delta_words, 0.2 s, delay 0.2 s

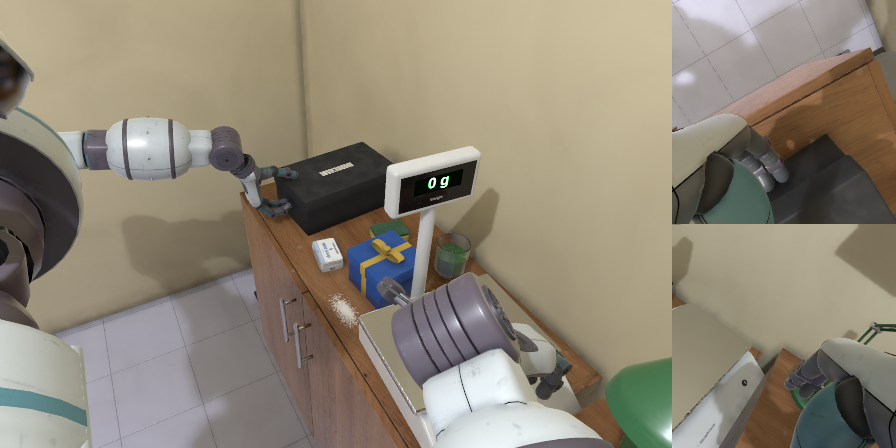R 189 542 328, 0 100 0, 89 0 45, 119, tips 21 -14 152, 30 130 154, 6 130 155. L -147 742 1107, 79 37 49, 32 -93 19, 68, tips 21 -14 153, 30 -102 155, 6 -102 154. Camera 1644, -1 62 79, 100 1 0

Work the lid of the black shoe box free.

R right 0 L right 9 away 5 tipaway 0 close 1t500500500i500500500m500500500
